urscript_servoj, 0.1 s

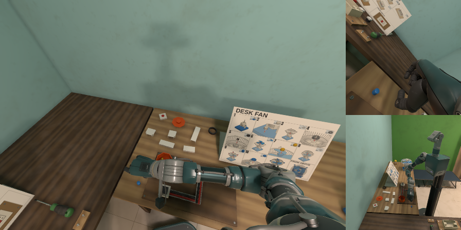R joints 26 37 -73 119 16 -35 9, 369 97 95, 30 26 -92, 29 89 35, 17, tips 17 24 107, 17 69 108, 6 43 74, -10 40 66, -21 39 60. Torso joints 804. Base. Camera 128 -18 723, 65 -12 -75, -19 -98 0
servoj([0.4597, 0.6431, -1.2700, 2.0748, 0.2862, -0.6045, 0.1639])
rq_move(209)
set_thumb([0.017, 0.024, 0.107])
set_index([0.017, 0.069, 0.108])
set_middle([0.006, 0.043, 0.074])
set_ring([-0.010, 0.040, 0.066])
set_little([-0.021, 0.039, 0.060])
set_torso([0.804])
set_base([0.000, 0.000, 0.0000])

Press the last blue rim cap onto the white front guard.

servoj([0.6704, 0.5865, -1.4294, 2.0088, 0.5695, -0.6829, 0.0291])
set_ring([-0.010, 0.040, 0.065])
set_little([-0.021, 0.040, 0.059])
